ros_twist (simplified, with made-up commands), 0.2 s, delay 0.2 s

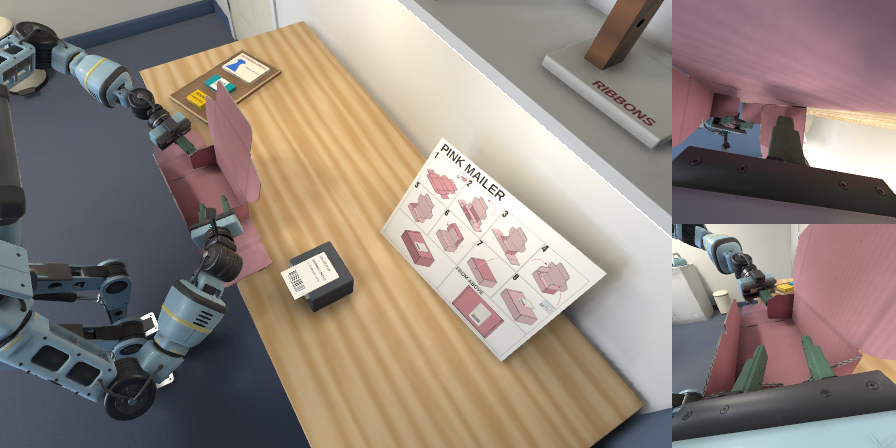R 496 -77 834, 18 95 -24, 98 -15 17, 47. L 509 151 798, 37 -84 -40, 92 39 1, 0. Base. Camera 482 -763 1694, 26 48 -84, 88 -47 0

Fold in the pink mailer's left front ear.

right_twist: {linear: {x: 0.000, y: 0.000, z: 0.000}, angular: {x: 0.00, y: 0.00, z: 0.00}}
right_gripper: {position: 0.047}
left_twist: {linear: {x: 0.002, y: 0.001, z: -0.003}, angular: {x: 0.00, y: 0.00, z: 0.00}}
left_gripper: {position: 0.000}
cmd_vel: {linear: {x: 0.000, y: 0.000}, angular: {z: 0.00}}
